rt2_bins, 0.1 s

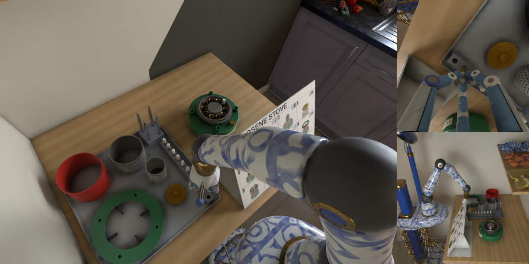R 418 68 924, -5 -3 -100, 98 18 -5, 6, tips 0 -12 146, 9 5 146, -10 5 146. Base. Camera 264 264 1636, 39 -37 -84, -62 -78 5

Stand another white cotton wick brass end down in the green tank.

0 128 128 140 128 129 130 255 128 128 128 128 128 128 128 128 128 128 128 128
